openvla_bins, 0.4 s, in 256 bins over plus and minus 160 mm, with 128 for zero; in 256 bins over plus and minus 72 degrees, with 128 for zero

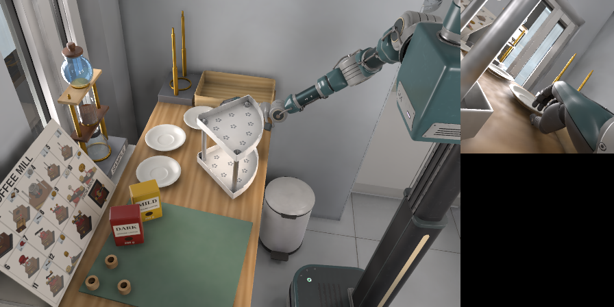R -28 -139 1562, -74 41 54, -65 -63 -43, 14, tips 15 34 123, 21 63 126, 4 63 126, -13 63 121, -28 65 109. Base. Camera 993, 5 -73 -69

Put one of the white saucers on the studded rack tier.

128 126 126 128 128 128 51 128 126 129 128 128 128 128 128 128 128 128 128 128 128 128 128 128 128
